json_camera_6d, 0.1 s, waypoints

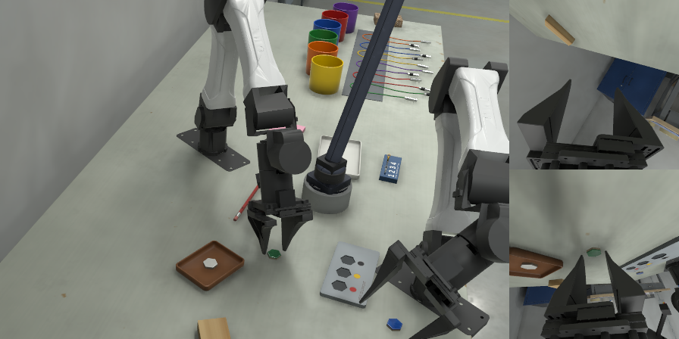R 35 141 1107, 9 99 9, 95 -11 30, 37. L 179 210 837, -80 60 -5, 57 74 -37, 75. Camera 733, 7 -84 -54
{"right": {"position": [0.035, 0.141, 1.107], "rotation": [-0.311, -0.061, 0.948, 0.946, -0.113, 0.303], "gripper": 0.037}, "left": {"position": [0.179, 0.210, 0.837], "rotation": [0.185, 0.323, 0.928, 0.568, 0.735, -0.370], "gripper": 0.075}}

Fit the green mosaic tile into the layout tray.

{"right": {"position": [0.035, 0.142, 1.108], "rotation": [-0.298, -0.064, 0.953, 0.950, -0.114, 0.289], "gripper": 0.037}, "left": {"position": [0.179, 0.210, 0.837], "rotation": [0.185, 0.323, 0.928, 0.568, 0.736, -0.370], "gripper": 0.075}}
